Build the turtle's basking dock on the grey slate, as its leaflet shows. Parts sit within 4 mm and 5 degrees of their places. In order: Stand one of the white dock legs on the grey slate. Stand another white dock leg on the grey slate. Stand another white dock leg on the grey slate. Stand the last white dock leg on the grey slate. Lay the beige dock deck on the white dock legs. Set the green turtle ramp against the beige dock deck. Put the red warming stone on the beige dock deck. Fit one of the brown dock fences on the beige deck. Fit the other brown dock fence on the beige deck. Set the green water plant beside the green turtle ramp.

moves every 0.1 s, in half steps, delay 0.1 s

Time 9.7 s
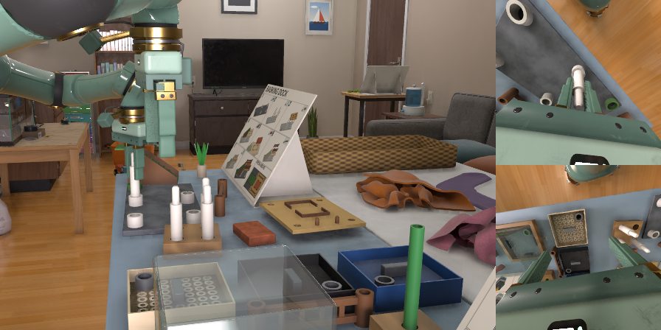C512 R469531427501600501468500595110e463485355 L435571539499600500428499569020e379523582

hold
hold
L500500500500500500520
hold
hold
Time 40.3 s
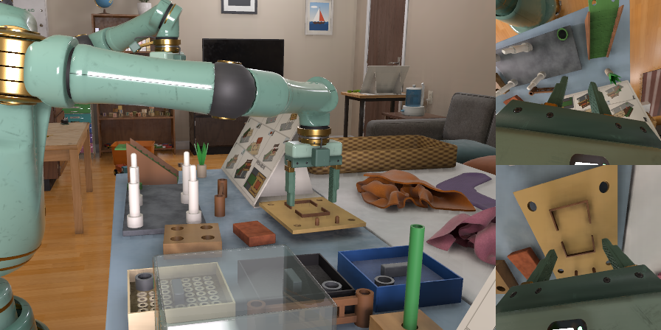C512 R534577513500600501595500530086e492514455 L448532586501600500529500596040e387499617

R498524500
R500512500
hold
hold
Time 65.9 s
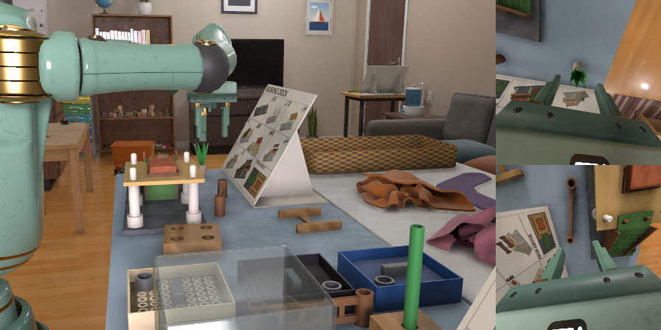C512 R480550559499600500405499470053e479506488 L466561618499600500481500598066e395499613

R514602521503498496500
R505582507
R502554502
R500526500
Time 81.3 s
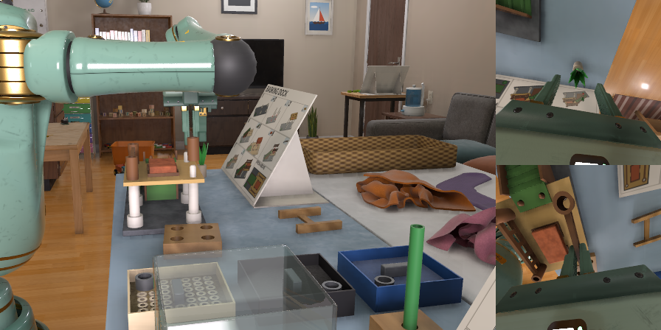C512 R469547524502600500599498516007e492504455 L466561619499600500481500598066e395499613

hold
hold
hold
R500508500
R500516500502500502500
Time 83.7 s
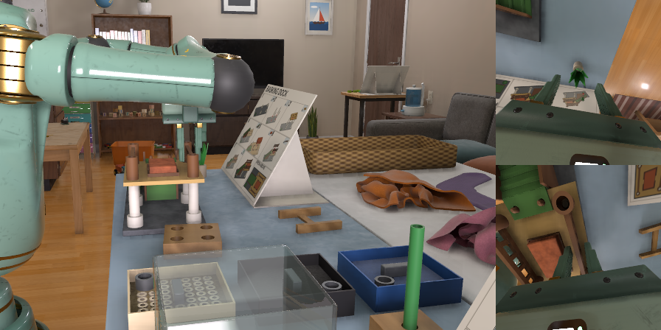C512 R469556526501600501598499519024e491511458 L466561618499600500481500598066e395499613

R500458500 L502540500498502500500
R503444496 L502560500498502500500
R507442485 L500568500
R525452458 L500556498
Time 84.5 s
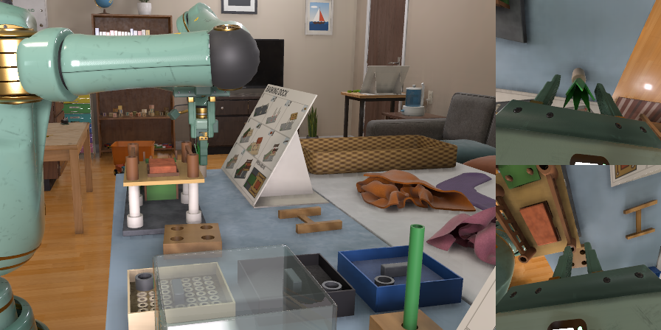C512 R478541510501600502598498519024e493501443 L467578618499600499482501598066e397509612

R527498454e495498450 L498498500500500500460
R513500476e498502479 L498500500500500498490
Re500500492 L500500500500500500490
L500500500500500500490
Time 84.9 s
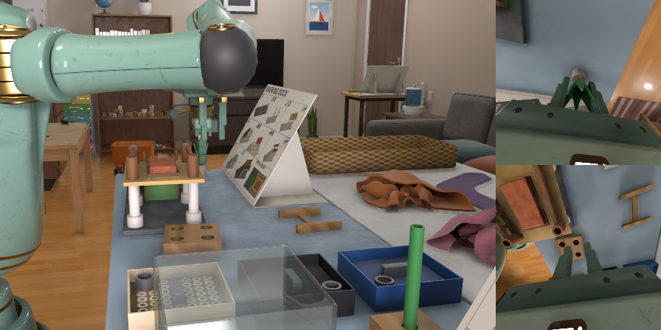C512 R483540501501600501598499519024e492501431 L467578618500600499482501598035e397509612

hold
hold
hold
L498478500
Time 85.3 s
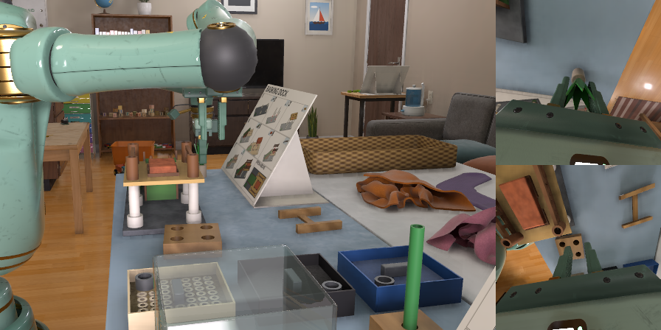C512 R483540501501600501598499519024e492501431 L467578618500600499482501598035e397509612

L498456500
L500434500
L500430500
L498452500
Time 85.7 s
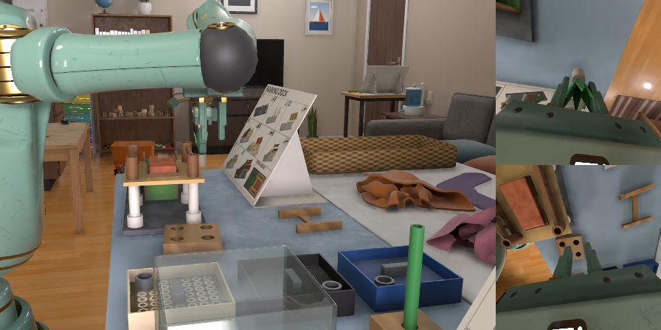C512 R483540502501600501598499519024e492501431 L467568619500600499482501598035e396505613

L498482500
hold
hold
L487496485
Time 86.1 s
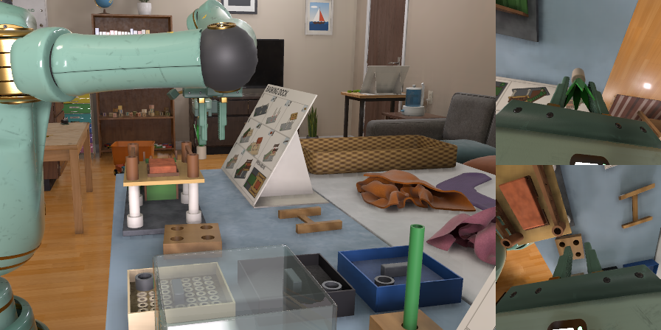C512 R483540502501600501598499519024e492501431 L467564619500600499482501598035e396502613

L472492468
L453486448e455476524
L439482429
L429478417498498502500
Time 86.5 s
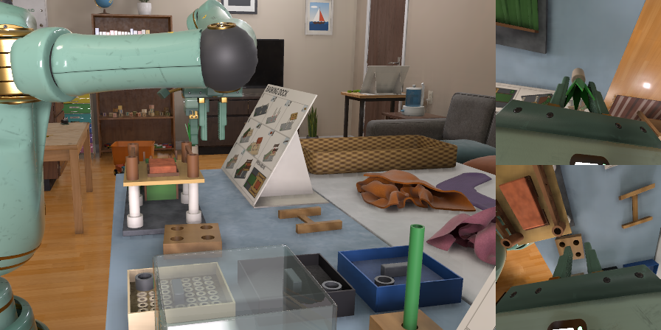C512 R483540502501600501598499519024e492501431 L459562611500600500482500598035e390500616

L426478412498498502500
L424480412
L424480412500498502500
L424486412
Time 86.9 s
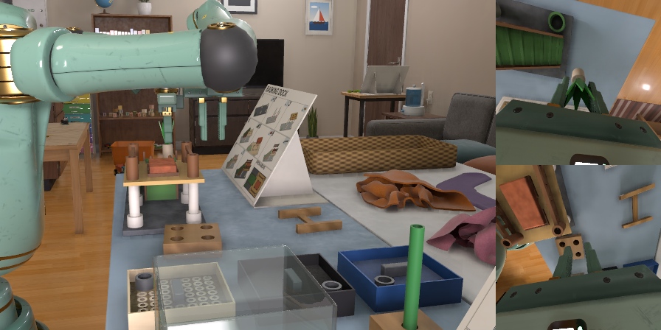C512 R483540502501600501598499519024e492501431 L443558593501600500481500598035e379494620

L425498414498498502500
L435524426
L448546441
L468550463
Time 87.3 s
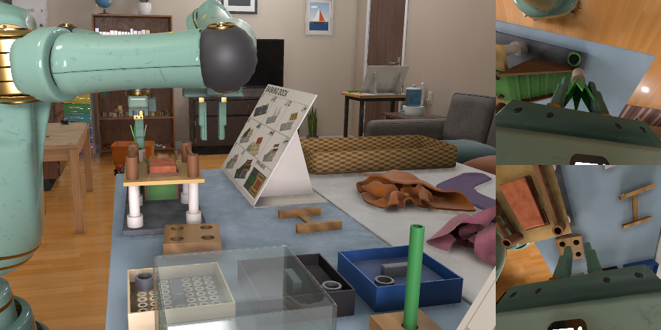C512 R483540501501600501598499519024e492501431 L429560577500600500480500598035e374492622

L487540485
L495522495
hold
hold
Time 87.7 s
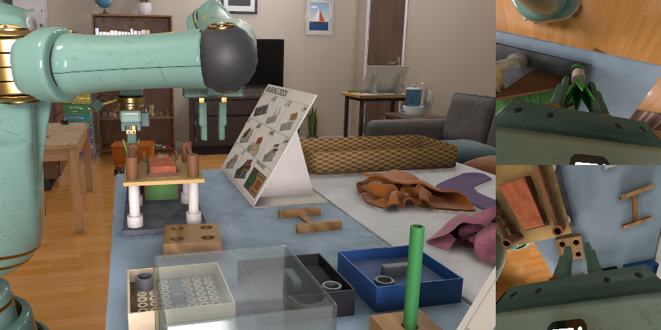C512 R483540502501600501598499519024e492501431 L426567573500600499480501598035e375496622

hold
L502504500
L504510501
L504514501502502498500
L502514500
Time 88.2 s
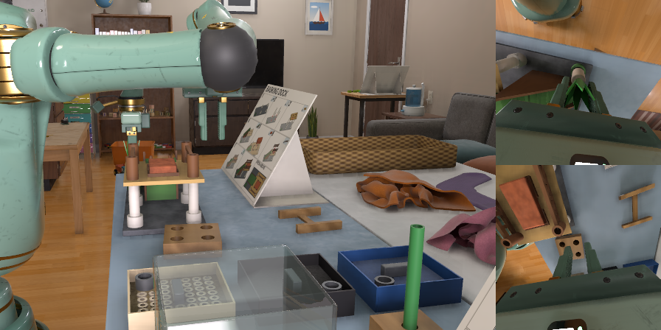C512 R483540502501600501598499519024e492501431 L426569573500600499480501598035e375497622

L500514500
L500516500
L500518500
L498518498
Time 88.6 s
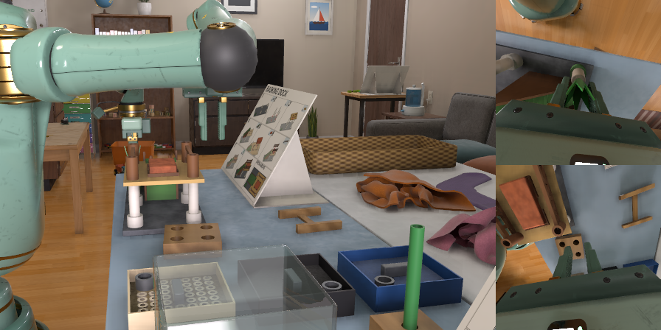C512 R483540502501600501598499519024e492501431 L427572574500600500481500598035e376499622

L498512498
hold
hold
L500500500500500500522
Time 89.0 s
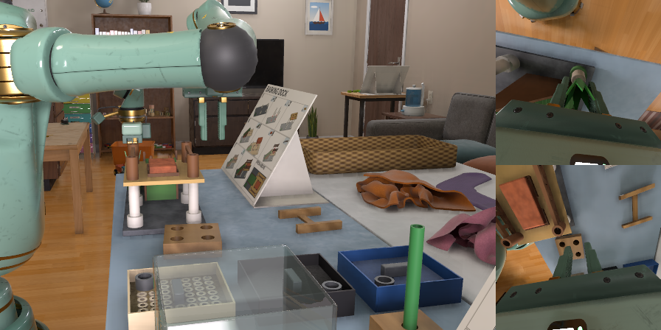C512 R483540502501600501598499519024e492501431 L427575573500600500481500598035e377501622

hold
hold
hold
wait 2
L498480500
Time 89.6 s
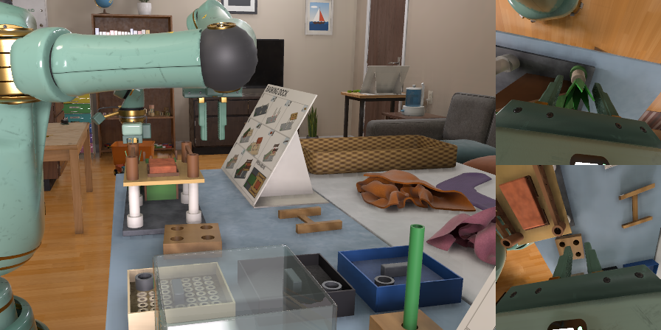C512 R483540502501600501598499519024e492501431 L427575573500600500481500598057e377501622

L498460500
L500438500
L497424504
L487422516
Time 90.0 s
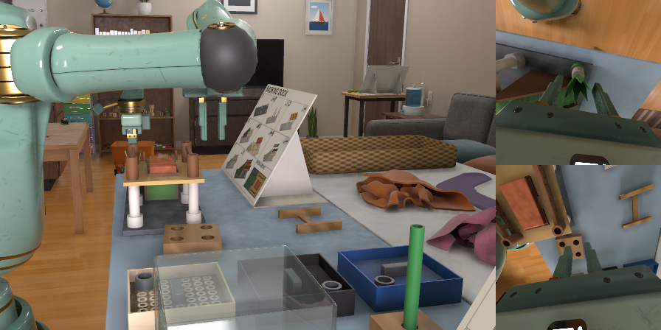C512 R483540502501600501598499519024e492501431 L427567573501600500481500598057e376496622

L475428532
L461432552
L451436564500500502534
L446442569
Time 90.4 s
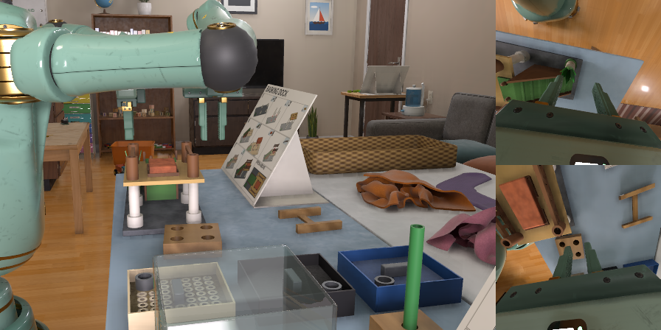C512 R483540502501600501598499519024e492501431 L422551580501600500481500598057e364488623

L448448565
L461460552
L475474536
L486488520
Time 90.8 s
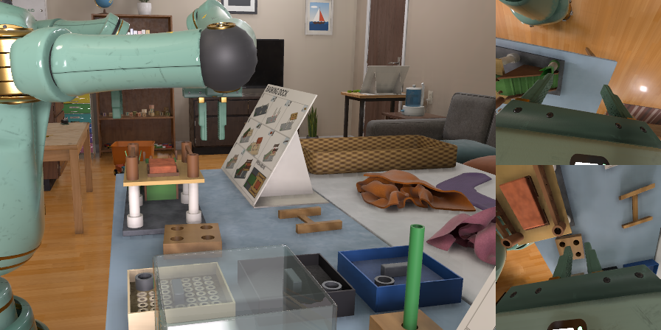C512 R483540502501600501598499519024e492501431 L412541593501600500481501598091e347488624

hold
hold
hold
R506494479500500500540
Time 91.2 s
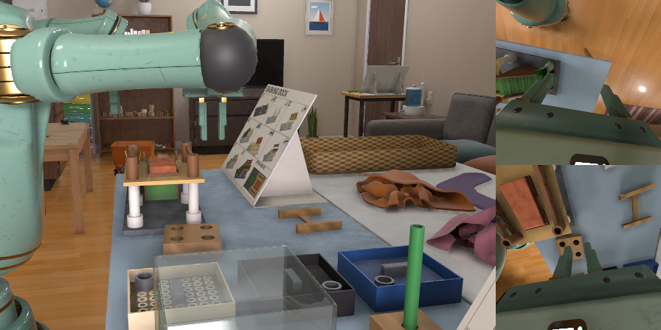C512 R483540502501600501598499519024e492501431 L411539596500600500481500598091e344488623

R511488455500500500540
R519482426500500500540
R524478411500500500530
R519482422
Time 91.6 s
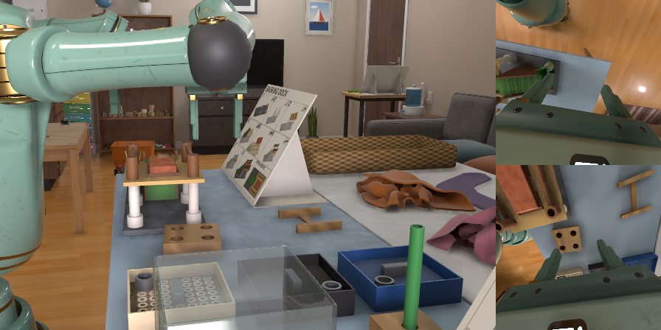C512 R486538490501600501598498519083e490500422 L411539596500600500481500598091e345488623

R513486445
R507492473
hold
hold
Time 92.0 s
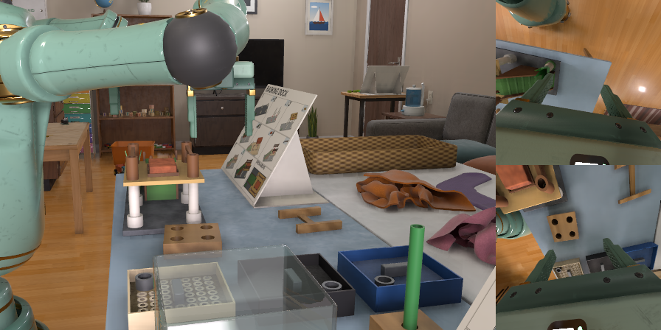C512 R488535480501600501598498519090e485498410 L411539596500600500481500598091e344488623

R498500500
hold
hold
hold
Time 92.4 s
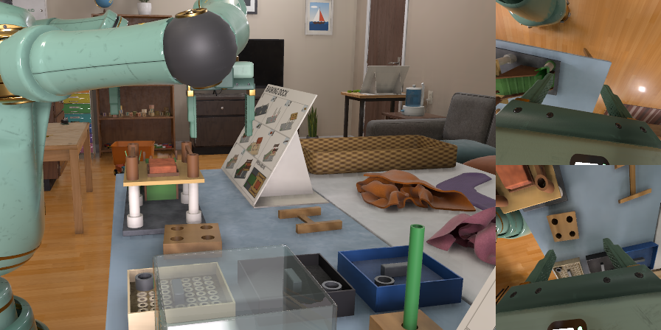C512 R488535480501600501598499519090e485498410 L411539596500600500481500598091e345488623

hold
hold
hold
hold
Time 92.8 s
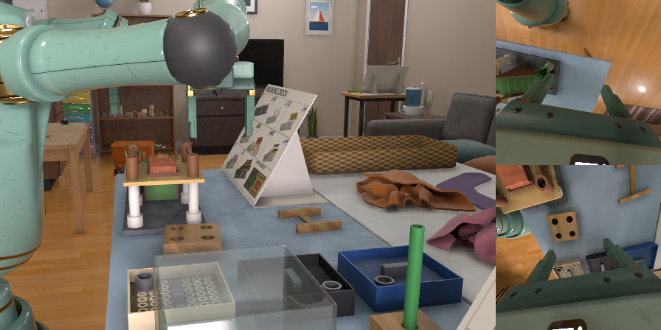C512 R488536480501600501598499519090e485498410 L411539596500600500481500598091e345488623

done
